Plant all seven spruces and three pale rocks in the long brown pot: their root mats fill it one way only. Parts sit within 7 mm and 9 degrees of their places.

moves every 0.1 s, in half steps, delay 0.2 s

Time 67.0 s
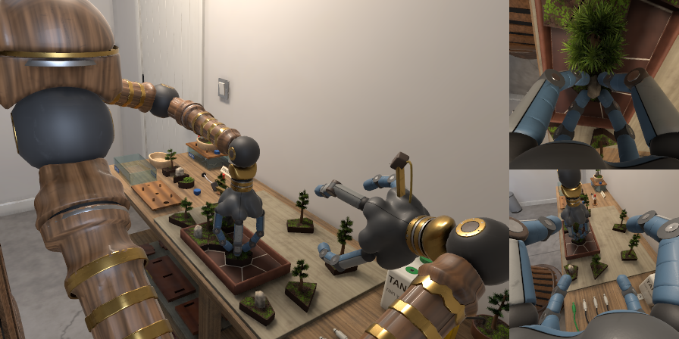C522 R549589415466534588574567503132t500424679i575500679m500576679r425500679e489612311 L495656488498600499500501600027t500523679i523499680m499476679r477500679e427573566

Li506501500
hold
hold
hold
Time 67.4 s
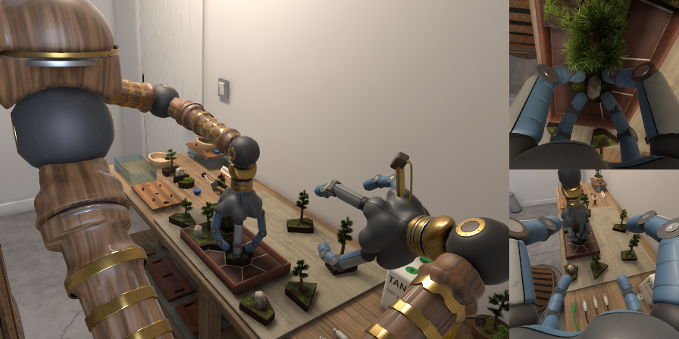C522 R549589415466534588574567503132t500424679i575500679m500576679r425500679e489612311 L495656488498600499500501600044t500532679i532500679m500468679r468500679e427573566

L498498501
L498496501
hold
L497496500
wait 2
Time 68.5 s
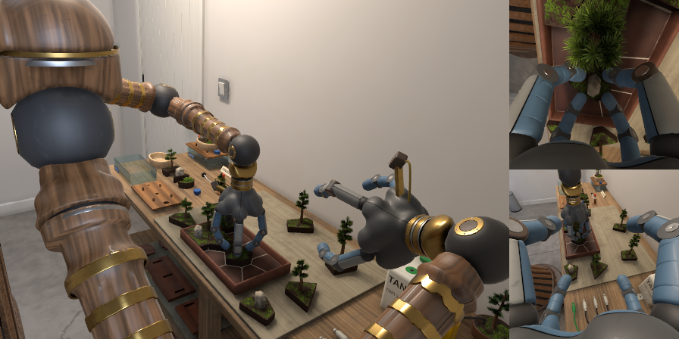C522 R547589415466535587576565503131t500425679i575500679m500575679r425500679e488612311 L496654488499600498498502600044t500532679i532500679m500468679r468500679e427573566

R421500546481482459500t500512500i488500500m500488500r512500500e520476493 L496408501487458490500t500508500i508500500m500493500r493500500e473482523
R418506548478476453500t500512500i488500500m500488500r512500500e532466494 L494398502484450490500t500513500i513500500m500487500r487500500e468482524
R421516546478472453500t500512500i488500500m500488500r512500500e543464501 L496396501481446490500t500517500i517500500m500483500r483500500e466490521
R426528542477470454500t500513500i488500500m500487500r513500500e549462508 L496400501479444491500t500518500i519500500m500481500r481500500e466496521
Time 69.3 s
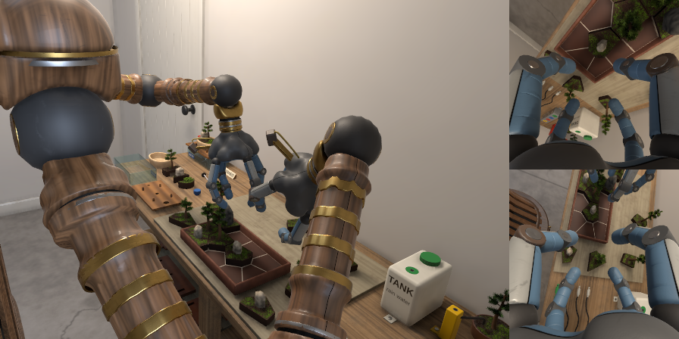C522 R518597433477576561597513521072t500455679i547500679m500547679r453500679e500601311 L495615489518597482438525575090t500555679i554500679m500446679r446500679e413568576

R476574515469460466500i494500500m500494500r505500500 L468432540469448497500r489500500
R482580510469458469500t500505499i495500498m500495498r505500498 L463442549467448499500i506500499
R488586508468458472500t500501500i497500500m500498500r502500500 L458456556464450501500
R494588505469458476500r501500500e555464556 L454468560464452504500
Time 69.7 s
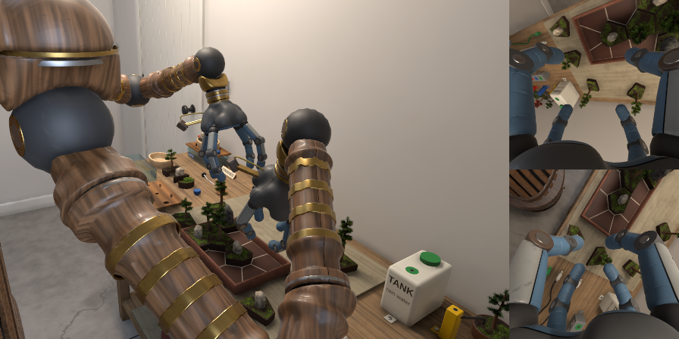C522 R511613437486592536587495549052t500465679i537500679m500536679r464500679e513593319 L491597495531591472416540536129t500575679i574500680m500426679r426500679e399570581

R495582504472464482500e560440549 L451478565464454504500
R496572501476472487500e553442547 L450486568461454504500
R497556500482480491500e532472541 L449496567460456505500
R497540500489486493500 L451500565460456508500
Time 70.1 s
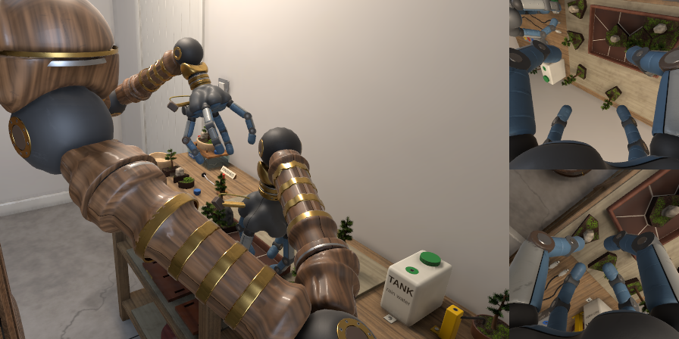C522 R510633438496599510566495575049t500466679i534500679m500534679r466500679e525584329 L482589508542583463410542491131t500576679i576500679m500425679r424500679e375581583

R497520500495492497500 L451500565458458509500e404560461
L449502567458460509500e411554457
R499498498 L449502569457462511500e420552452
L449502569455464512500e432546450
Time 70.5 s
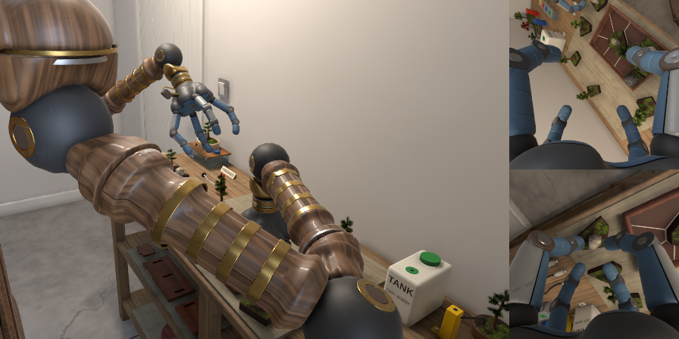C522 R510643437500600500557500582049t500466679i534500679m500535679r466500679e529581335 L471589523552572454418527449131t500576679i576500679m500425679r424500679e351597575

L449502572453466513500e442540453
L447502574452468514500e447532456
L444500576452470514500e454524461
L441500579452472514500e460518465
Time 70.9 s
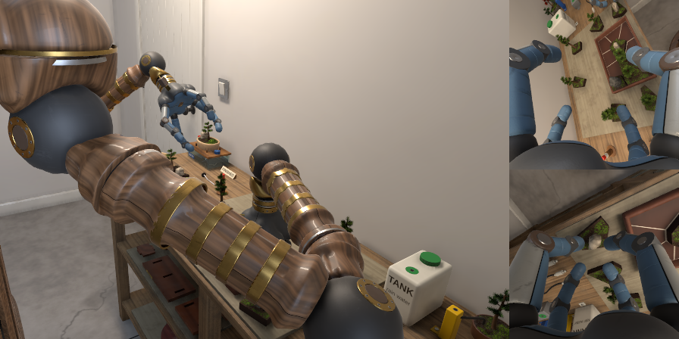C522 R510643437500600500557500582049t500466679i534500679m500535679r466500679e529581336 L460589539561559447436497423131t500576679i576500679m500425679r424500679e334608564

L439502583450474516500e462510474
L440502584453476516500e467500483
L447500574462482514500e477494491
L454500560469488510500e483490499
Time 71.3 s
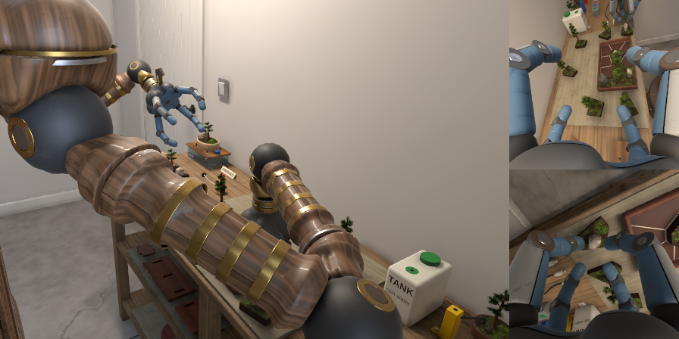C522 R510643437500600500557500582049t500466679i534500679m500535679r466500679e529581336 L448589557568544441457459419131t500576679i576500679m500425679r424500679e323613555

L465500545478492508500
L476500533485494507500
L489498515
L496498501
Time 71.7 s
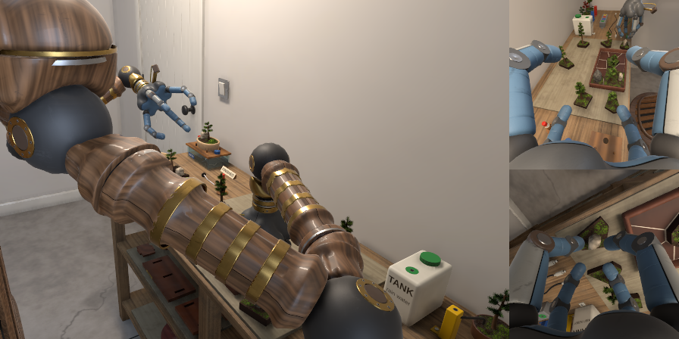C522 R510643438500600500557500582049t500466679i534500679m500535679r466500679e529581336 L438589572571535439470436429131t500576679i576500679m500425679r424500679e318612553

hold
L500498497500500500500
hold
hold
R500500497 L500498494
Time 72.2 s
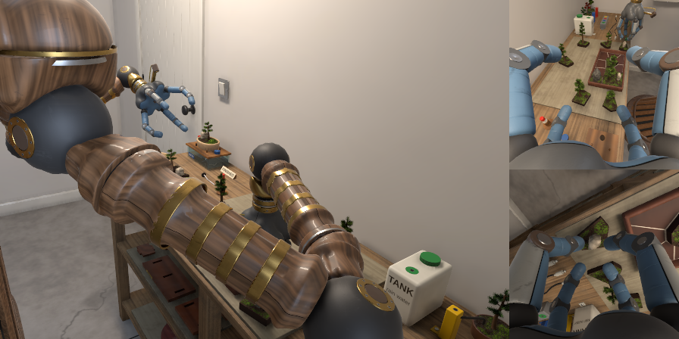C522 R510643438500600500557500582049t500466679i534500679m500535679r466500679e529581336 L436589574571534438472433431131t500576679i576500679m500425679r424500679e318611554

R502500496 L502498493
R500500494
hold
hold
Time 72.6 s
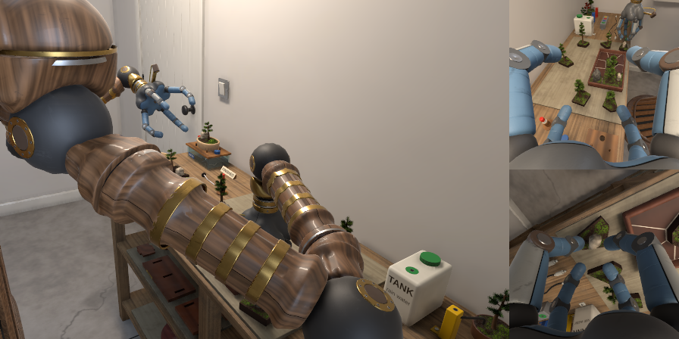C522 R511643437500600500557500582049t500466679i534500679m500535679r466500679e529581335 L436589574571534438472433431131t500576679i576500679m500425679r424500679e318611554

hold
R499522498
R499546498t500503500i496500500m500496500r503500500
R500556497t500506500i494500500m500494500r506500500 L500498497
R500554497m500494500
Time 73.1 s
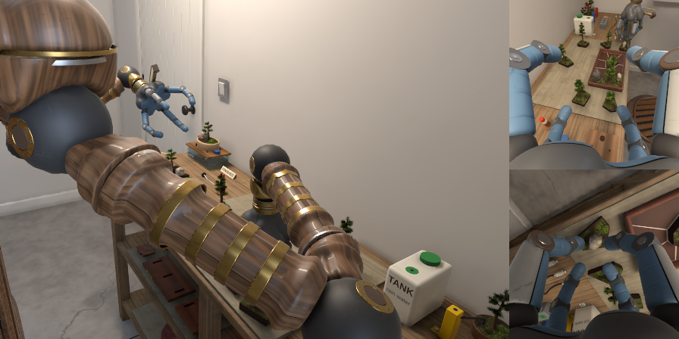C522 R510647437500600500557500582049t500466679i534500679m500535679r466500679e528584335 L436589574571534438472433431131t500576679i576500679m500425679r424500679e318611554

R499544498t500506500i494500500m500494500r506500500
R499530498t500506500i494500500m500494500r506500500
R499514498t500506500i494500500m500494500r506500500
Rt500506499i494500499m500493499r506500499
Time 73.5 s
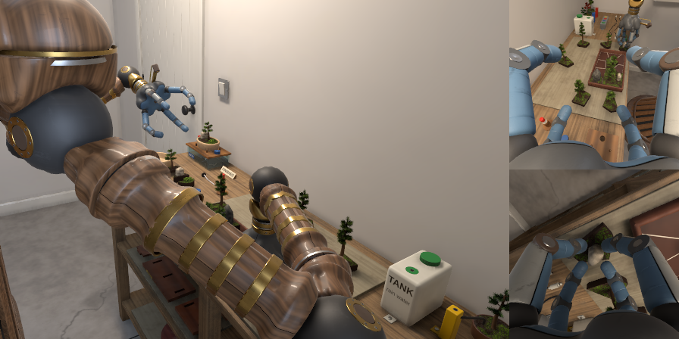C522 R511657437500600500557500582037t500472679i528500679m500529680r472500679e526588334 L437589574571534438472433431131t500576679i576500679m500425679r424500679e318611554

Rt500506499i494500499m500493499r501500499
Rt500505500i498500499m500494499
Rt500504500m500499499
Rt500504500m500500499
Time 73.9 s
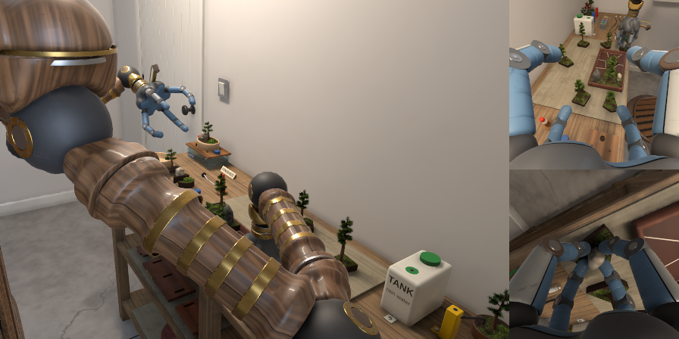C522 R511659437500600500557500582022t500480678i523500680m500522680r475500679e525589334 L437589574571534438472433431131t500576679i576500679m500425679r424500679e318611554

Rt500501500i497500499m500497499
Rt500503498i493500497m500491497r506500497
Rt500505497i488500495m500486494r511500495
Rt500507496i487501494m501485493r513500494
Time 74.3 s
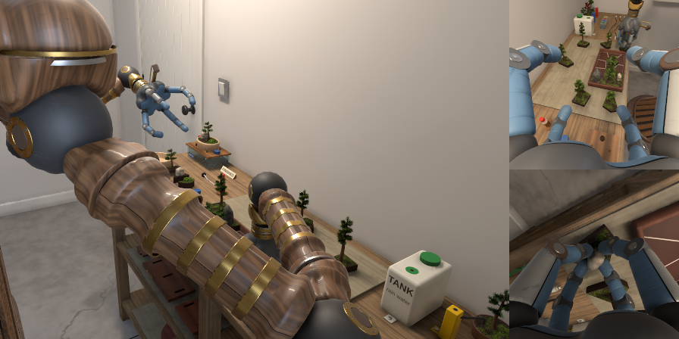C522 R511659437500600500557500582019t500483679i522500679m500522680r475500679e525589334 L437589574571534438472433431131t500576679i576500679m500425679r424500679e318611554

Rm501487493
Rt500505497i492501496m501491495r508501496
Rr507501497
hold
R500496497e504492502
R500492497
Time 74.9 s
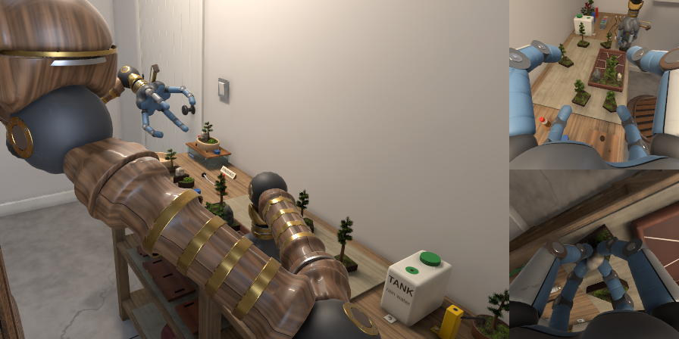C522 R511659437500600500557500582017t500483678i521499679m499520679r476499678e525589334 L437589574571534438472433431131t500576679i576500679m500425679r424500679e318611554

R499488498
R497480497
R500468497
R500460497i492502496m502490495r509501496
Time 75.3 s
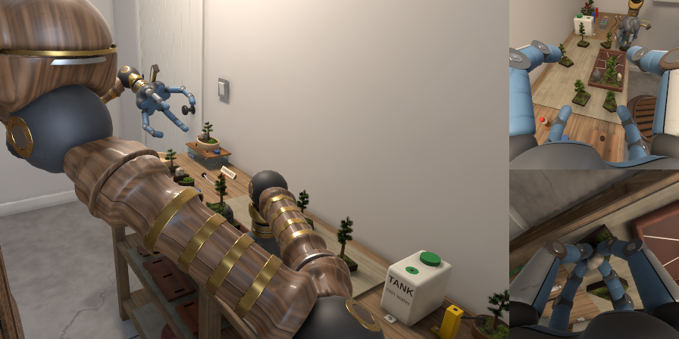C522 R511657437500600500557500582017t500483678i521499679m499520679r476499678e526587334 L437589574571534438472433431131t500576679i576500679m500425679r424500679e318611554

R499464498t500506497i491502495m502489494
R499472498t500507497i489502495m502487494r511501495
R499484498t500507496i489502494m502487493
hold
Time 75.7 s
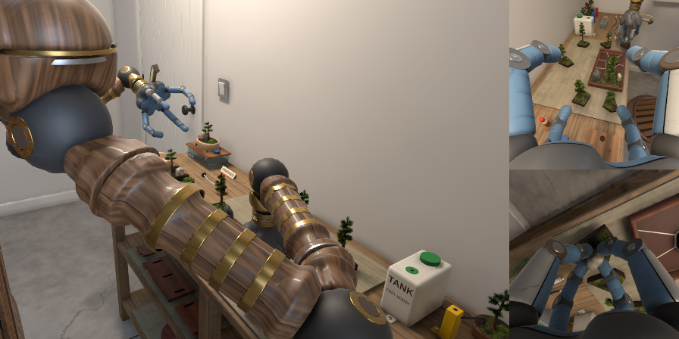C522 R511650437500600500557500582017t500483678i521499679m499520679r476499678e527584334 L437589574571534438472433431131t500576679i576500679m500425679r424500679e318611554

hold
hold
R497484500500502500500
R494470505
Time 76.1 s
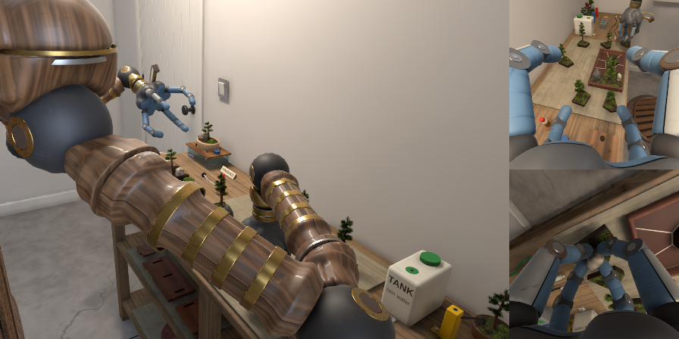C522 R511648437500600500557500582017t500484678i521500679m499520679r476500678e528584335 L437589574571534438472433431131t500576679i576500679m500425679r424500679e318611554

R486462520500502500500
R476462536500506500500e529484556
R462468558500508500500e547458581
R454474573500508500500e545464603
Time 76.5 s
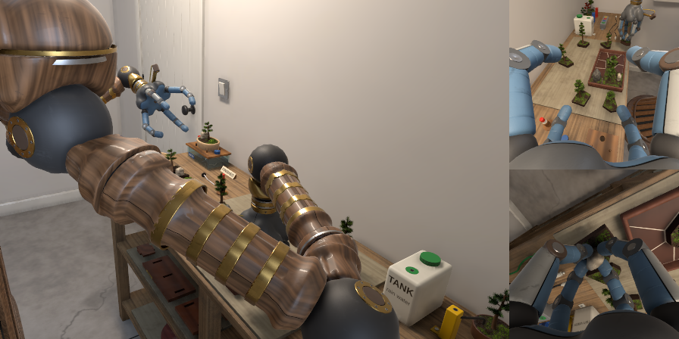C522 R509643440500600500558500581017t500484678i521500679m499520679r476500678e530583338 L437589574571534438472433431131t500576679i576500679m500425679r424500679e318611554

R449482579500508500500e530494610
R447492579500510500500e517512614
R447498579500510500500e509518613
R449500579503510500500e501516607
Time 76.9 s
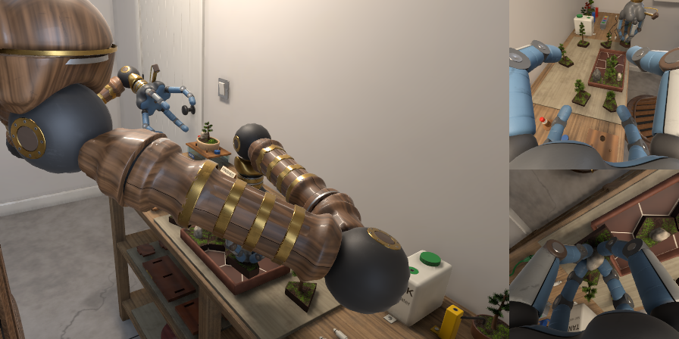C522 R500637455500600499563500577017t500484678i521500678m499520679r476500678e539577360 L437589574571534438472433431131t500576679i576500679m500425679r424500679e318611554

R448508578503508500500e494516602
R450514574503508500500e488518597
R459520563503506500500e485520578
R469526550502504499500e485520560
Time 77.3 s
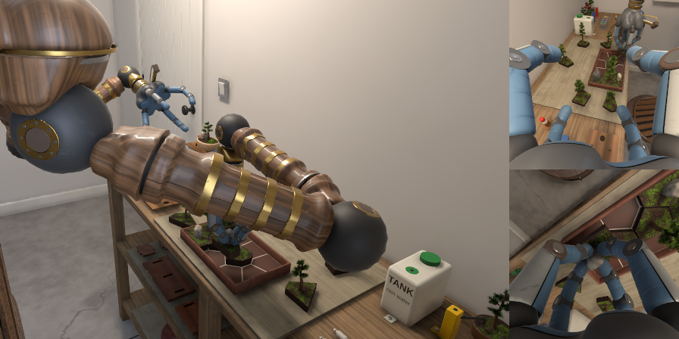C522 R488638474500600499569500572017t500484678i521500678m499520679r476500678e540580385 L437589574571534438472433431131t500576679i576500679m500425679r424500679e318611554

R479530531e487518537
R486530517e490518516
R494526508e492514506
R497520500e496510501
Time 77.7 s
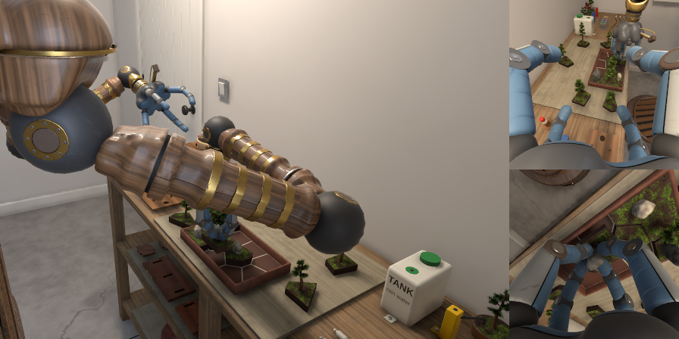C522 R481644486501600499572500570017t500484678i521500678m499520679r476500678e536584399 L437589574571534438472433431131t500576679i576500679m500425679r424500679e318611554

R499510498e499506498
R499502498501502502500e499502498
hold
hold
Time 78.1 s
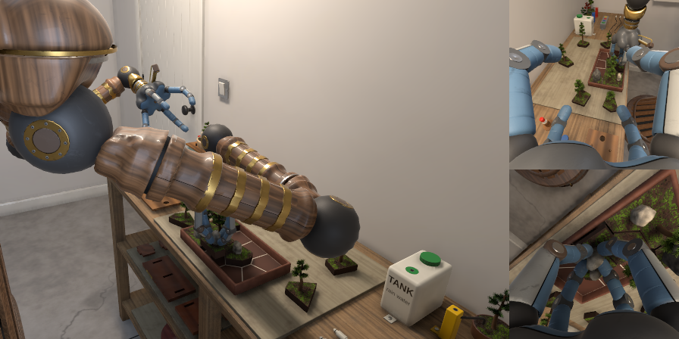C522 R480649487501600499572500570017t500484678i521500678m499520679r476500678e535587400 L437589574571534438472433431131t500576679i576500679m500425679r424500679e318611553

hold
R500500497502498499500
R500504497i490502495m503486493r511502495
R497506497502500499500
R497508497
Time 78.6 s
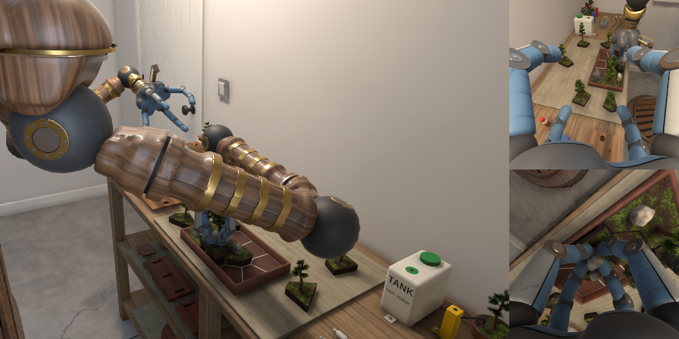C522 R480649488500600500572500570017t500484678i521500678m499520679r476500678e535587400 L437589574571534438472433431131t500576679i576500679m500425679r424500679e318611553

R500508497
R500508497
R500508497
R500508497
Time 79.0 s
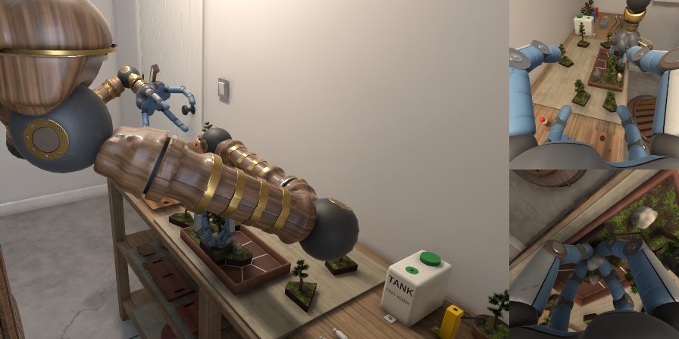C522 R480651488501600501572499570017t500484678i521500679m500520679r477500678e535588399 L437589574571534438472433431131t500576679i576500679m500425679r424500679e318611553

R500508497
R500508497
R499508498
R499506498
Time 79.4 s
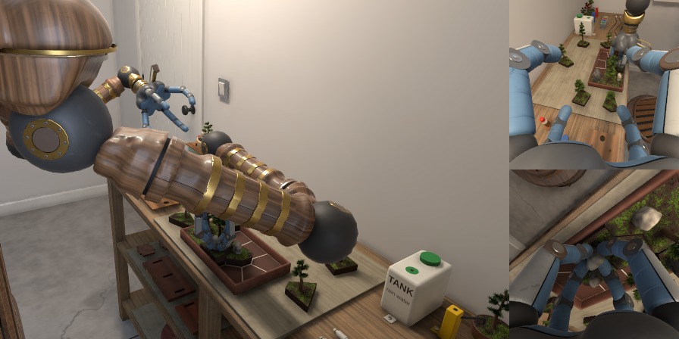C522 R480653488501600500572499570017t500484678i521500679m500520679r477500678e534589399 L437589574571534438472433431131t500576679i576500679m500425679r424500679e318611553

R500504494
R502504493
R500504494
R500504497
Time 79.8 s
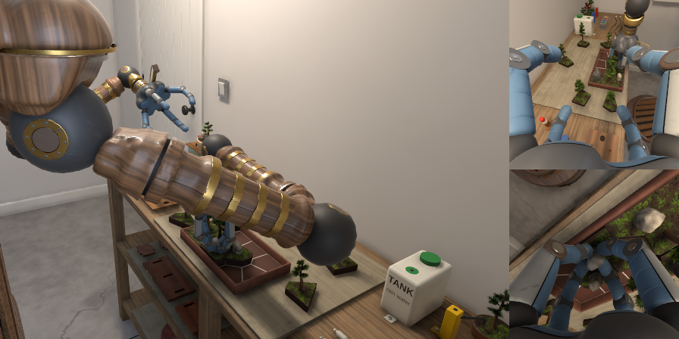C522 R480655487501600500572499570017t500484678i521500679m500520679r477500678e534590398 L437589574571534438472433431131t500576679i576500679m500425679r424500679e318611553

hold
hold
R500498497t499506497i489503495r511500495
hold
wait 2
